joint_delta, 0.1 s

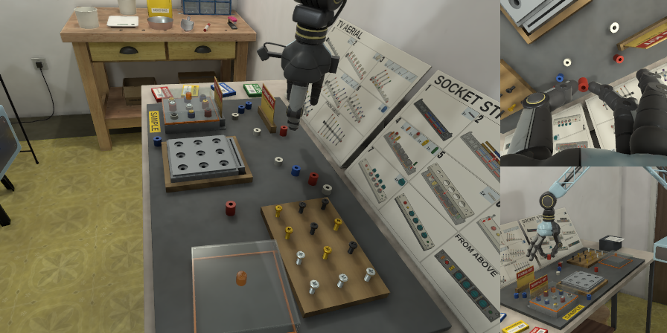R joints -20 42 16 94 -13 43 -23, 683 381 133, 3 5 -100, 45 89 6, 15, tips 0 -21 175, 30 99 174, 0 18 178, -30 99 174. Torso joints 566. Camera 434 -233 483, 19 77 -61, 98 -18 7

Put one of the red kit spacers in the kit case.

R479452493573514477557485t500505499i500496502m500492497r500496502
